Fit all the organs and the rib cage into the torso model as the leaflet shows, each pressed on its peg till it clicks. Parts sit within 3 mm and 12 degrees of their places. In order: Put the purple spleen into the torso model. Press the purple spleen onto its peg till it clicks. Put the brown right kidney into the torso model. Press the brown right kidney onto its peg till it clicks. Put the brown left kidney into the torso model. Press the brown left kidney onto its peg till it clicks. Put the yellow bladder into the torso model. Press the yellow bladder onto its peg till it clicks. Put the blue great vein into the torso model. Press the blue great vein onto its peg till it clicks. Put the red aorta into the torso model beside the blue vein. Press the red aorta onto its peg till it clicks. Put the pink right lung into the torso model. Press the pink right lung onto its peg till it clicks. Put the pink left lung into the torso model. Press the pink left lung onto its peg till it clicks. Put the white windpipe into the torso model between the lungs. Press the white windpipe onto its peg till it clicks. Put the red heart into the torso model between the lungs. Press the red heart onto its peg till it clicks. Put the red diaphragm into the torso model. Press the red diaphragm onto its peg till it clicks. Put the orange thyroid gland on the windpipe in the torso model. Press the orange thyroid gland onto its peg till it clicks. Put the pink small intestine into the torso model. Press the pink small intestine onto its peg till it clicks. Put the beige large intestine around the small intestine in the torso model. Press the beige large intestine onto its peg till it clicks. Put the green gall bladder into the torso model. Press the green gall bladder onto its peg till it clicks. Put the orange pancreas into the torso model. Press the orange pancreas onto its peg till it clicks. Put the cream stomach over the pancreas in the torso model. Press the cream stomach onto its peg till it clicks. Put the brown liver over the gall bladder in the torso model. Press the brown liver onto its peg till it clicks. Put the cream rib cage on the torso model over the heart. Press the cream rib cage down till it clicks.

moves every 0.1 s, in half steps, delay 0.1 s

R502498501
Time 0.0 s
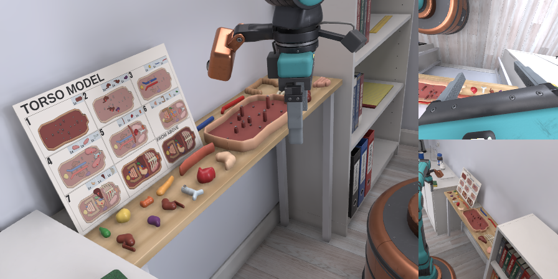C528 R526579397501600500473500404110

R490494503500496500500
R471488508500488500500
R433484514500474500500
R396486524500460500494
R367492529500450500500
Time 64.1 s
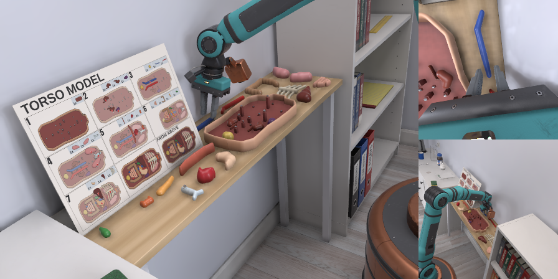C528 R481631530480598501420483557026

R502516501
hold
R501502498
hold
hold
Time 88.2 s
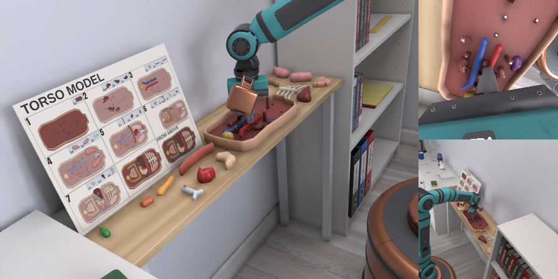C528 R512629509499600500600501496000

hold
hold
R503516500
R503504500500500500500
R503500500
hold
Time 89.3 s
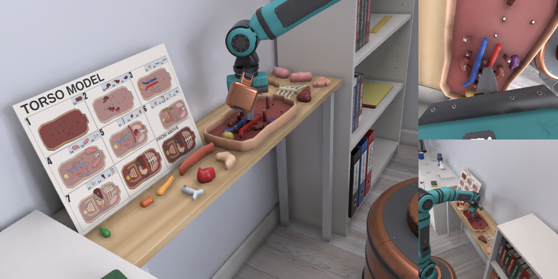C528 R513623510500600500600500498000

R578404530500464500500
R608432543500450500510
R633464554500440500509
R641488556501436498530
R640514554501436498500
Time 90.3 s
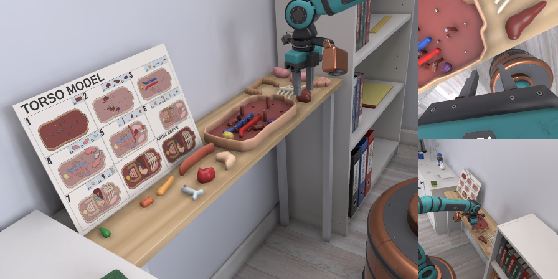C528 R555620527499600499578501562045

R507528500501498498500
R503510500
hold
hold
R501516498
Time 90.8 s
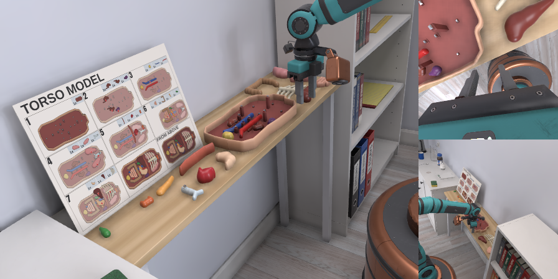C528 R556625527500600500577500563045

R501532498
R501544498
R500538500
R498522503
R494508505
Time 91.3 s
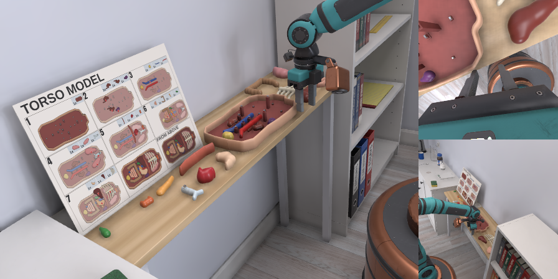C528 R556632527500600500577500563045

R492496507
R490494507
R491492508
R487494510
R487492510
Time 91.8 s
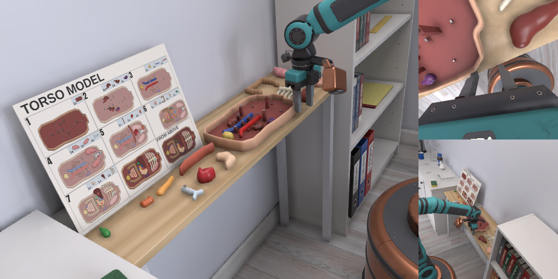C528 R554632529500600499577500564045

R484494511
R486496512
R486496512
R486496512
R486496512
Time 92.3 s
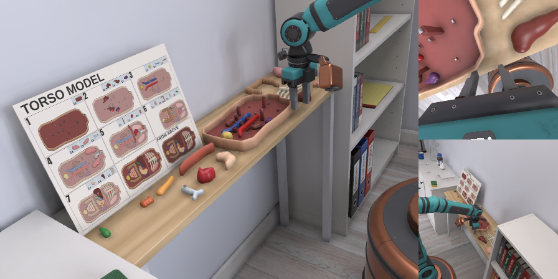C528 R552631530500600499577501564045

R485498513
R486498512
R492498507
R499498502
hold
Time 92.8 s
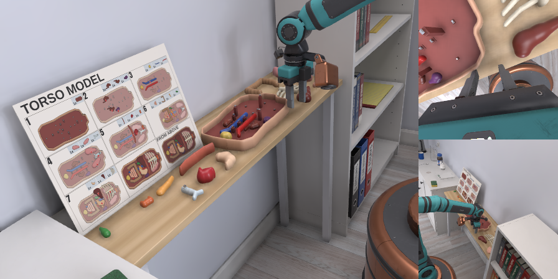C528 R550630532500600499577501564045

hold
R503476500
R503454510503502500500
R500432546508502503500
R499430590515504507500
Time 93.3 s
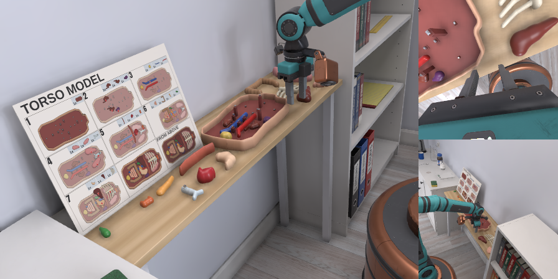C528 R550626533500600500577500563045

R498448630521506509500
R499470653524506508503
R497488664527506508500
R496494669528506509503
R498496670528506509500
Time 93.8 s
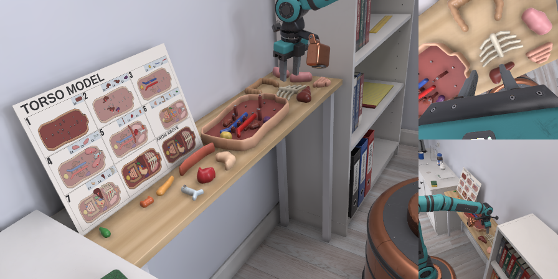C528 R549617562494599515580495560051

R499496668528506509503
R499496668527506511500
R496498666529506512500
R497506654527506511500
R496518636524506508500
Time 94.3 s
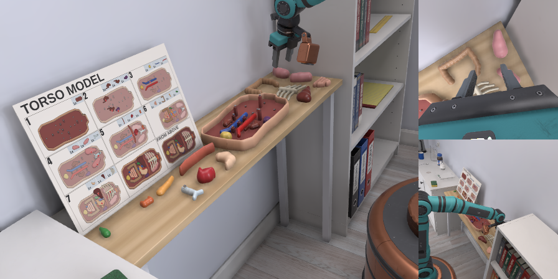C528 R548617603487592536583490554054

R500530598518504506500
R499532560
R501528528
R500522510504500501500
hold
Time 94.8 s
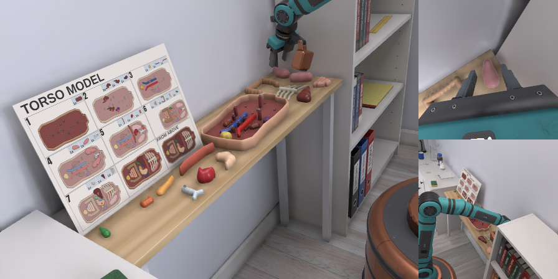C528 R548624617486589543585488552054

hold
hold
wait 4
R504514498500502500493
R504530498
R504540498
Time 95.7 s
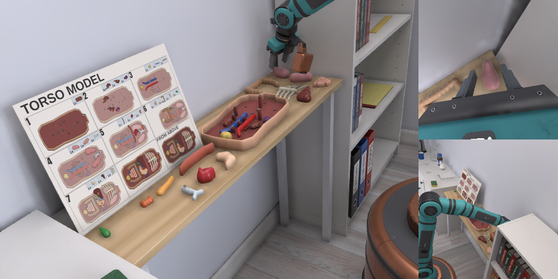C528 R548625617486588544585488552050

R501536498
R501524498
R501514498
R501506498
hold
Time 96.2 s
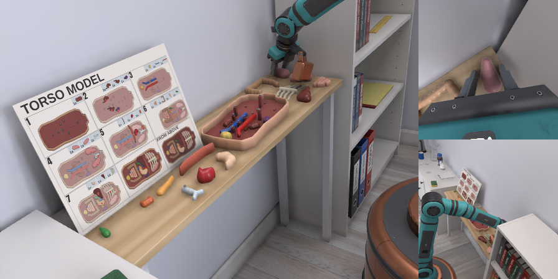C528 R548633617486588545585488551047

hold
hold
R501496498500500500497
R501496498500500500496
hold
R501498498500500500497
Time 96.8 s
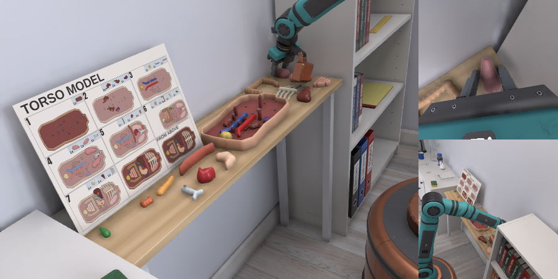C528 R548633617486588544585488551043

hold
R501496498500500500497
hold
R501496498502500501497
hold
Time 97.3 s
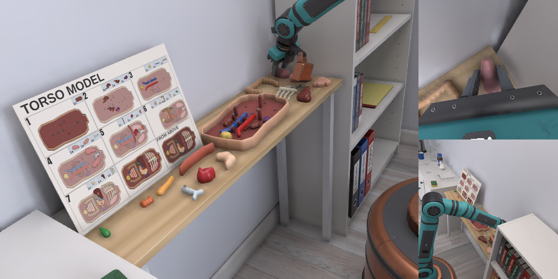C528 R548633617486589544585488551037

hold
R501494496
R499478494
R497454488497504500500
R486430466494520501500
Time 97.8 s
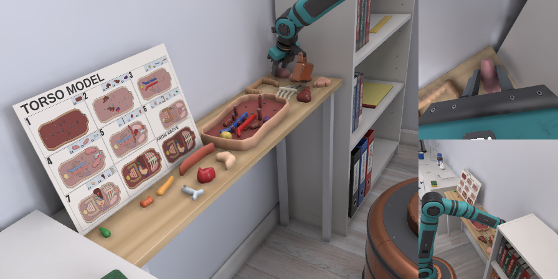C528 R548633617486588545585488551036

R472420438489536501500
R457436409486552502500
R449460390486562502500
R445486382487568500500
R443496381488570499500
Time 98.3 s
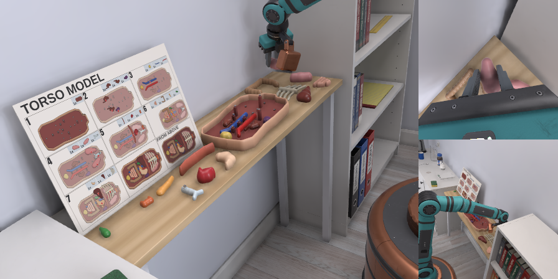C528 R542619603497592540596492527036

R445500382491572498500
R446500380494572498500
R446498380498570496500
R446498380499570494500
R445500382503570492500
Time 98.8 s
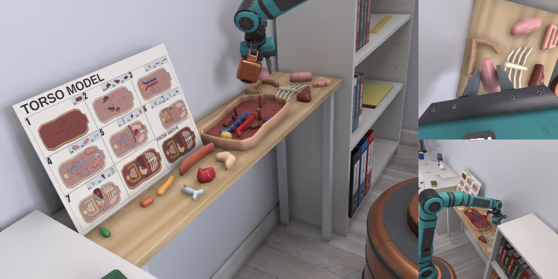C528 R529619577518593531596491474036

R443500383506568492500
R447508389509564489500
R454518399510556490500
R467528424508542493500
R478532450505528496500
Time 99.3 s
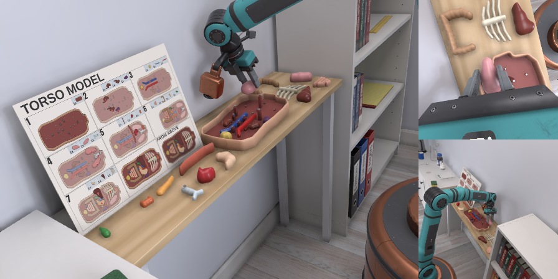C528 R516621551539589522568488428036

R491528475501514498500
R496522489
R501510496500502500500
hold
hold
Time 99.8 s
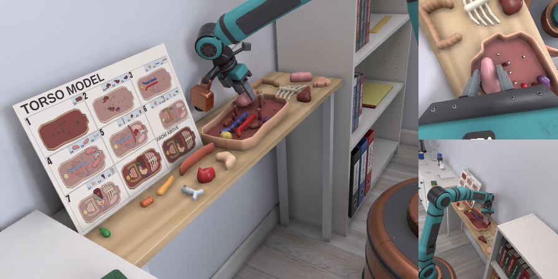C528 R514626547542589519561488422036

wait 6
R501506498498498499500
R501512498497496498500
R501516498
R503512500
R503506500
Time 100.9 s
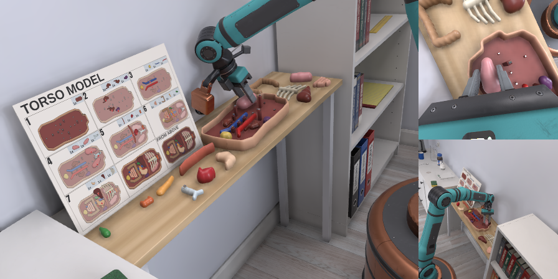C528 R514629546543588519562486423036

R501504498
R500502500
hold
hold
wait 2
R501500498500500500510
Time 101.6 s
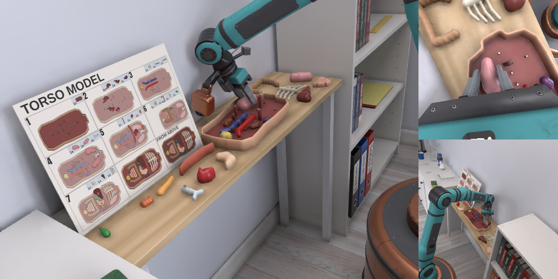C528 R514629546543588519562486423036

hold
hold
hold
R501490498499500504500
R500478497498500509500
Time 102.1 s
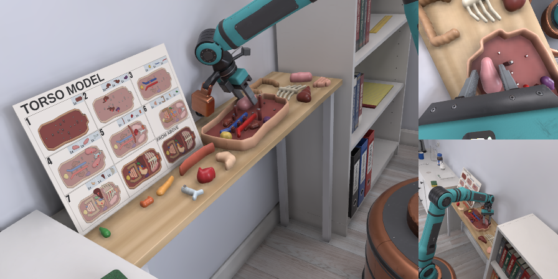C528 R514630546543588519562486423046

R498470496493500520500
R493472492486500532500
R490478490481500544500
R489482489479500550500
R489484489479500547500
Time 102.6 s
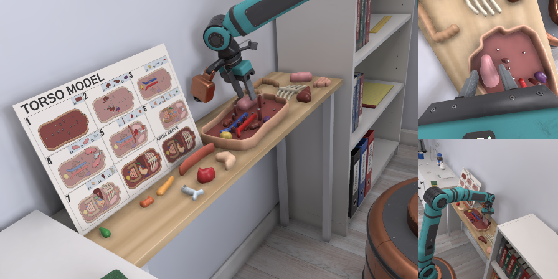C528 R513625545524596511564492424046

R489486491481500541500
R490488493487500530460
R495492496494500518460
R500494497498500506467
hold
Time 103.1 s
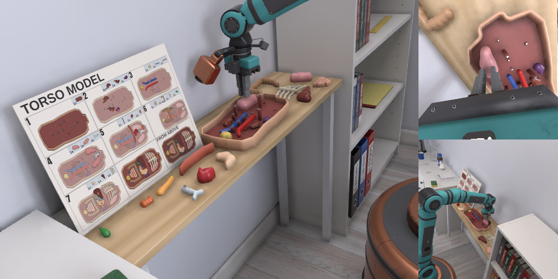C528 R511623544500600500565500424000

hold
hold
R501500498
R501506498
R501512498
R501520498
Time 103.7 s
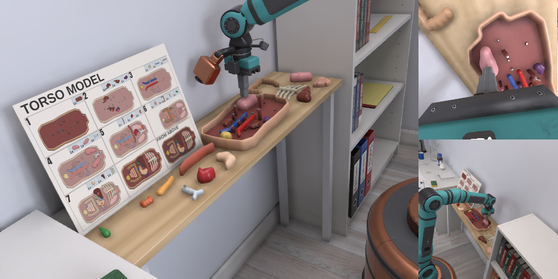C528 R511623544500600500565500424000

R501522498
R501528498
R501530498
R501530498
hold
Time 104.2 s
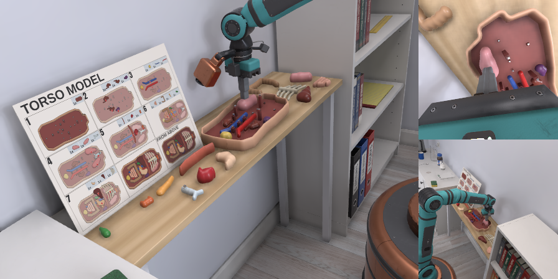C528 R511625544500600500565500424000

hold
R501516498
R500502500
R500500500
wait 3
R504480501
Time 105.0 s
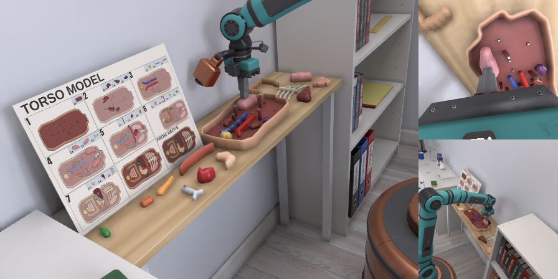C528 R511625544500600500565500424000

R511460509502496501500
R537442531507486500500
R565440557511474499500
R591454582515464497500
R605474596516460495526
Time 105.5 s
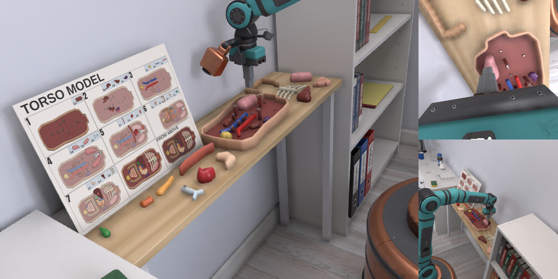C528 R518616550500600504572503431000

R613490602519456495500
R616496605519456492540
R616496605520454490535
R615498606519456489540
R614502605520456487534
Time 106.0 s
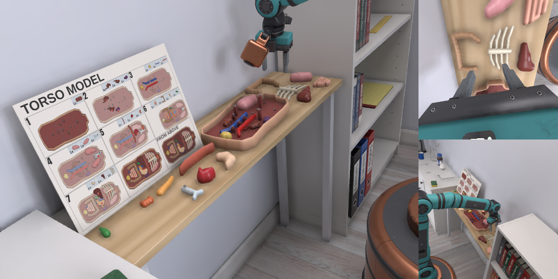C528 R542614573501598517591506459072

R610508603520458487500
R599526588517462488500
R579544571514470488500
R551552545509482492500
R527548524506490495500
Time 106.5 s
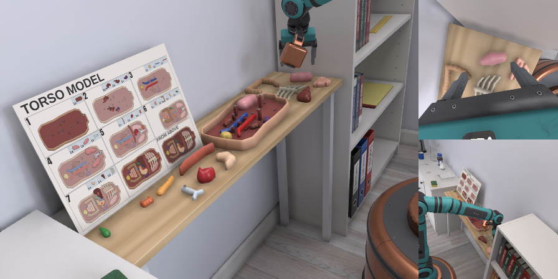C528 R563620592502596529599501488095

R511534509
R504522501
hold
hold
hold
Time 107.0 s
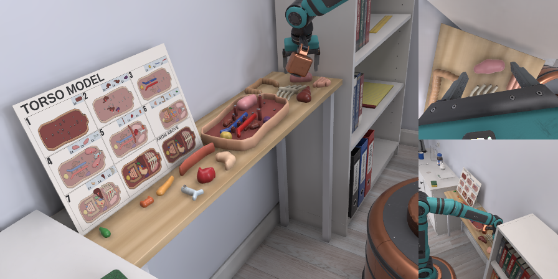C528 R565626595503595531600500490095

R501498498
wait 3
R501514498500500500493
R503530500
R503540500
R503534500
R502524497
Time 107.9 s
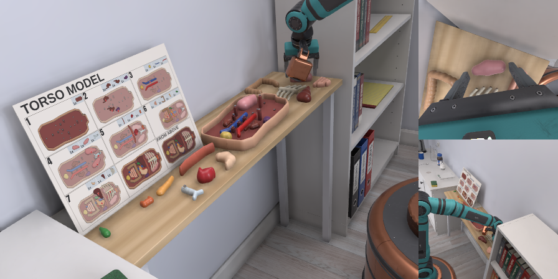C528 R566632595503595531600500490088

R502514497
hold
R501500498
hold
hold
R500498497500502500497
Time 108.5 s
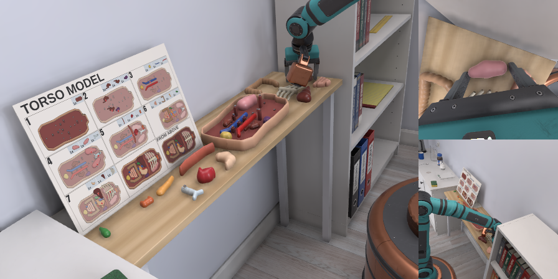C528 R566635595503595531600500490088

hold
hold
R501498498500500500497
hold
R501496498500500500497
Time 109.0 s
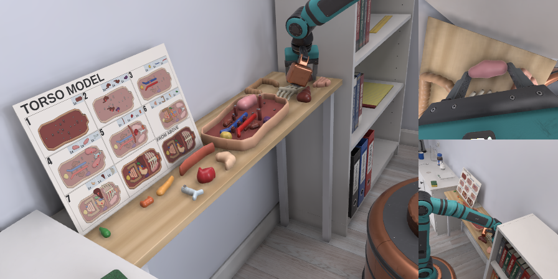C528 R566635595503595531599500489082

R501496498
hold
R500486497
R499464494500502500500
R491438478498514503500
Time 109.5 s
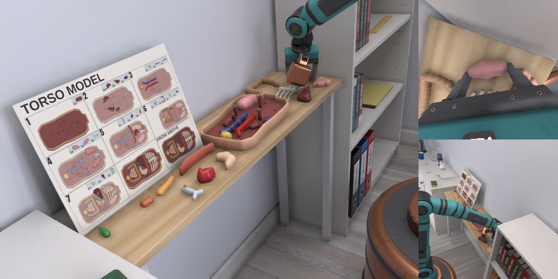C528 R566634595503595530599500489080

R478420453494532505500
R460424427492552507500
R451448409491564505500
R444474402491572505500
R445490397490574503500
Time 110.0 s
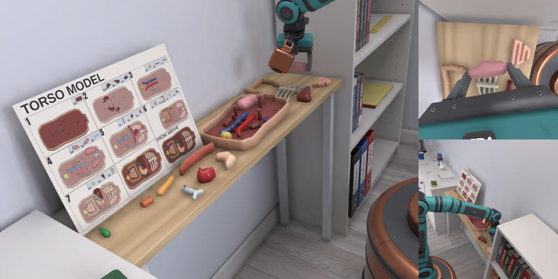C528 R557620580510597523589502454080

R445496397493574502500
R445498397494574501500
R447500399496574499500
R447500399495574496500
R446500400496574495500
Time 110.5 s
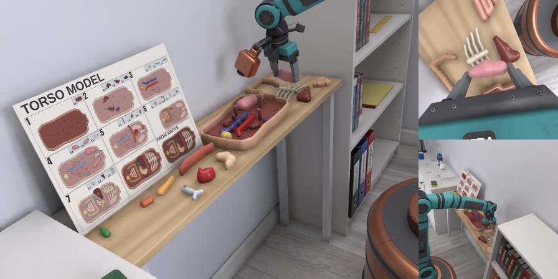C528 R545620558520597511550499413080

R444498399500574493500
R447504401502572491500
R449512405503568490500
R458522420502558491500
R468532440502542494500
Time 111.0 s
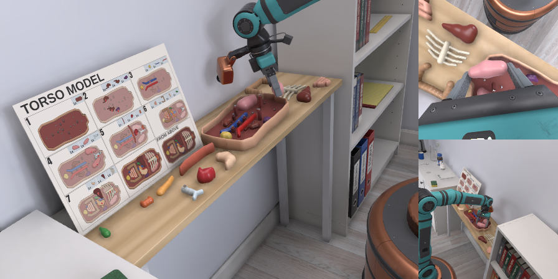C528 R533621537529596499499500400080

R482532464501526496500
R492526481
R499516492
hold
R501500498
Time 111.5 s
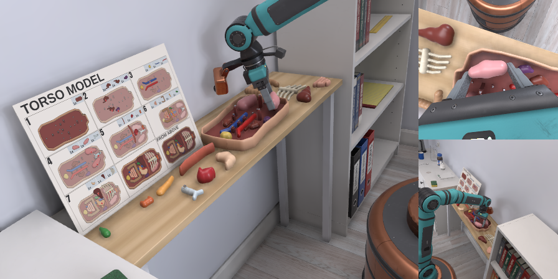C528 R531627533531595496488500401080

hold
hold
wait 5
R503506500500502500500
R503514500
R503518500
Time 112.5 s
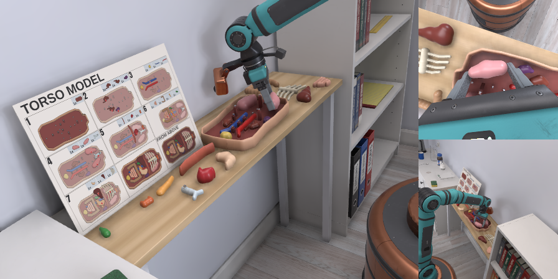C528 R531628533531595496487500401080

R501514498
R501508498
R501504498
hold
R501500498
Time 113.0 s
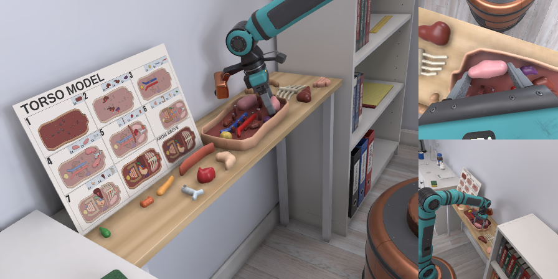C528 R531631533531595496487500401080

hold
hold
hold
R501498498500500500509
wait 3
R503490500500500503500
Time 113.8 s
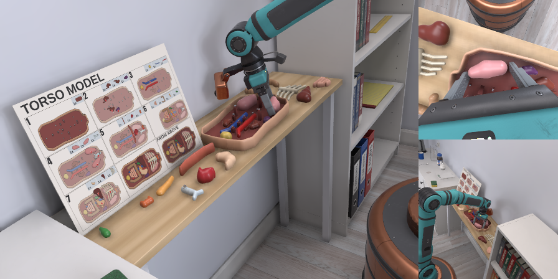C528 R531631532531595496487500401089

R504476498501500508500
R504464495503500520500
R506460492505500536500
R507466490507500543500
R507472490506500542500
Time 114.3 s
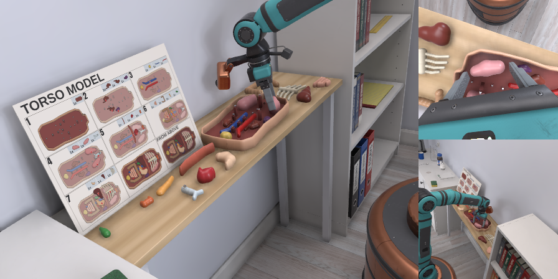C528 R532625532514599498487500401089

R506482492504500531500
hold
R501496498501500508460
R501498498500500503460
R501498498500500500460
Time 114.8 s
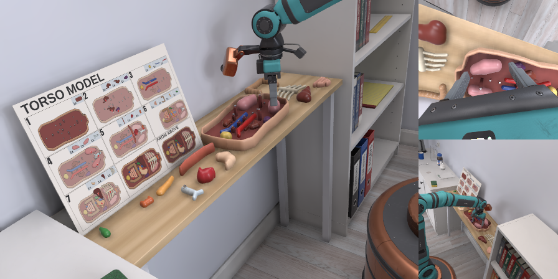C528 R532623531500600500487500401076

R503498500500500500460
R500498500500500500460
R501498498500500500474
hold
hold
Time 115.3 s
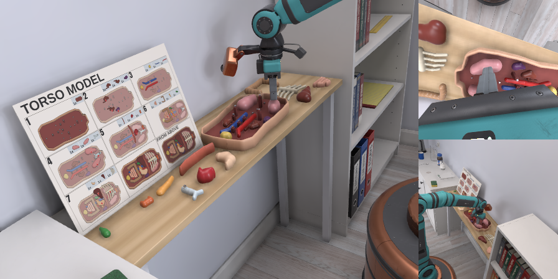C528 R532623531500600500487500401000

R503500500
R503504500
R502512501
R500518500
R501524498
R501526498
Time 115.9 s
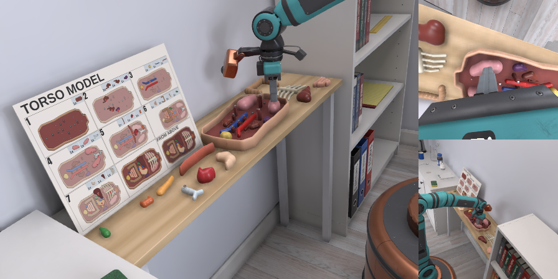C528 R532625531500600500487500401000

R501530498
hold
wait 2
R501516498
R500502500
R500500500
